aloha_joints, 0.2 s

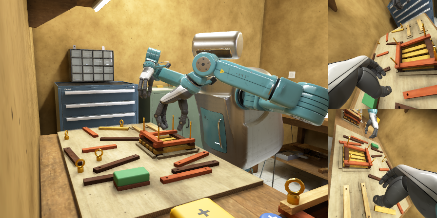R joints 130 61 -79 128 103 -73 27, 447 -159 198, 0 0 -100, 69 73 0, 35, tips 15 22 124, 21 72 125, 4 72 125. L joints 114 76 -74 120 103 -71 1, 492 271 150, 0 -1 -100, -71 71 -1, 33, tips 15 -23 124, 21 -71 125, 4 -72 125. Torso joints 134. Base. Camera 788 960 338, -35 -92 -18, -93 36 1
[1.991, 1.324, -1.286, 2.086, 1.791, -1.244, 0.024, 0.35, 0.015, -0.023, 0.124, 0.021, -0.071, 0.125, 0.004, -0.072, 0.125, 2.270, 1.059, -1.372, 2.239, 1.789, -1.273, 0.464, 0.37, 0.015, 0.022, 0.124, 0.021, 0.072, 0.125, 0.004, 0.072, 0.125, 0.134, 0.000, 0.000, 0.000]

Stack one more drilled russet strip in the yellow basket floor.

[1.899, 1.404, -1.269, 1.914, 2.015, -1.313, -0.535, 0.35, 0.015, -0.023, 0.124, 0.021, -0.070, 0.125, 0.004, -0.072, 0.125, 2.271, 1.058, -1.373, 2.238, 1.789, -1.274, 0.464, 0.37, 0.015, 0.022, 0.124, 0.021, 0.072, 0.125, 0.004, 0.072, 0.125, 0.134, 0.000, 0.000, 0.000]
